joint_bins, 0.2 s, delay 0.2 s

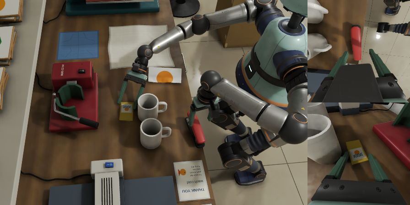R joints 78 0 -79 31 -67 41 -50, 682 83 14, 39 72 -57, 88 -48 0, 62. L joints 125 52 -116 108 110 -87 -27, 412 247 96, 0 0 -100, -98 -21 -1, 67. Torso joints 201. Camera 690 900 1105, -9 -60 -80, -99 11 3

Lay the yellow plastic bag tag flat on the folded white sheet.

128 126 130 124 129 130 122 173 128 128 128 128 128 128 128 215 128
